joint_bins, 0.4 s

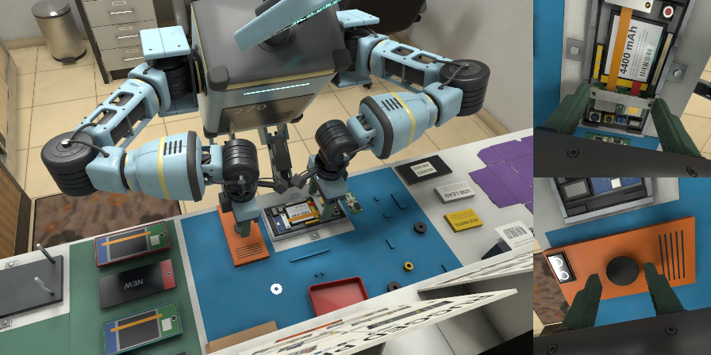R joints 125 43 -89 121 94 -92 -13, 428 -160 43, -1 0 -100, 100 3 -1, 48. L joints 137 21 -102 112 102 -78 0, 423 39 41, -1 -1 -100, -100 -2 1, 70. Torso joints 343. Base. Camera 882 -269 770, -60 22 -77, 30 95 4

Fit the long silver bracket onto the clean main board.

128 128 128 128 128 128 128 112 125 128 126 128 124 130 131 138 128 128 128 128
